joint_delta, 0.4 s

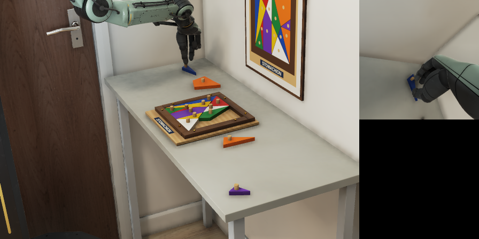R joints -8 26 58 28 -57 -51, 687 180 63, 0 0 -100, 66 75 0, 23, tips 19 35 148, 31 77 150, 8 77 150, -14 48 80. Torso joints 802. Base. Camera -303 -1739 834, 40 81 -43, 88 -47 -6

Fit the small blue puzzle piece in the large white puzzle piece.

R489582345557530383501t500500500i500501500m500500500r500500500 B500500500
